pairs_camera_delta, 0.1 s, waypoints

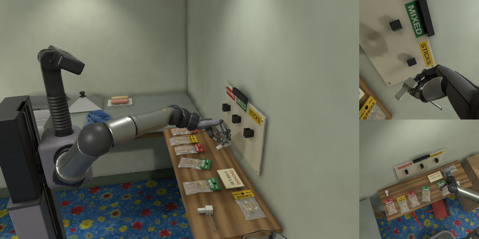R 156 73 993, 57 82 9, 82 -56 -7, 7, tips 12 28 104, 20 54 105, 5 42 104, -9 36 48. Base. Camera 688, -2 -91 -41

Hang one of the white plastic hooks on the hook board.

position x=+0 y=-39 z=+2 rotation rx=-6.9 ry=+17.0 rz=-10.0 grip=-7 thumb thumb_x=+3 thumb_y=+8 thumb_z=-2 index index_x=-1 index_y=-6 index_z=-2 middle middle_x=+0 middle_y=-1 middle_z=-1 ring ring_x=+0 ring_y=+0 ring_z=+0 | base forward=+0 left=+0 turn_left=+0.1
